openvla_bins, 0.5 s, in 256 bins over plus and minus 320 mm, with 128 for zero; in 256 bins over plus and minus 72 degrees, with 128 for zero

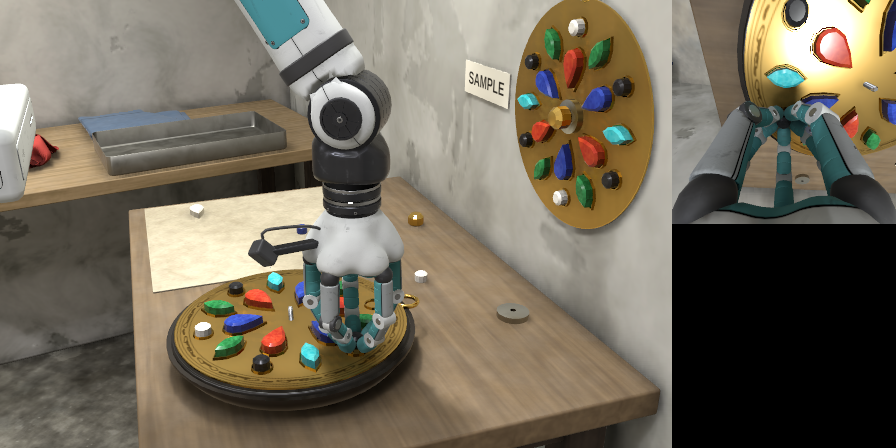R 21 121 774, 3 92 38, 53 -34 78, 14, tips 0 -15 147, 14 -5 147, 9 12 147, -9 13 147, -15 -5 147. Base. Camera 470, -3 -92 -38

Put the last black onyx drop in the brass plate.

128 129 128 128 134 130 0 128 128 128 129 128 129 129 128 128 128 128 128 128 128 128 128 128 128
